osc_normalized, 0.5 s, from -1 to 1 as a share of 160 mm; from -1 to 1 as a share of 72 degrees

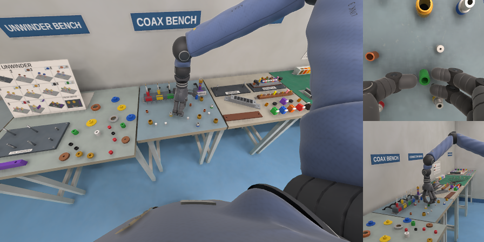R 659 -113 24, -6 3 -100, -87 50 6, 21, tips 0 -22 159, 15 22 160, -15 22 160. Base. Camera 132 -18 567, 63 -12 -77, -18 -98 0

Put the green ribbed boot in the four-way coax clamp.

[-0.004, -0.003, -0.046, 0.000, 0.000, 0.000, 0.91, 0.000, 0.034, 0.001, 0.000, -0.044, 0.000, 0.000, -0.044, 0.000, 0.000, 0.000, 0.000]
